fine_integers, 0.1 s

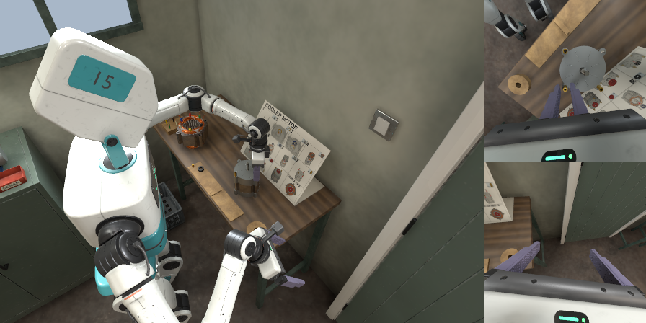R 490 -297 1021, 61 3 -79, 4 -100 0, 128. L 525 130 928, -1 0 -100, 29 96 0, 24. Camera 243 -632 1891, 19 65 -73, 96 -28 0
48962,-29682,102146,-29627,-671,-10046,12800,52504,13046,92810,-4645,-30989,59,2403

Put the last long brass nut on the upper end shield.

48972,-29698,102132,-29627,-670,-10046,12800,52389,13182,94382,-3952,-31131,71,2402
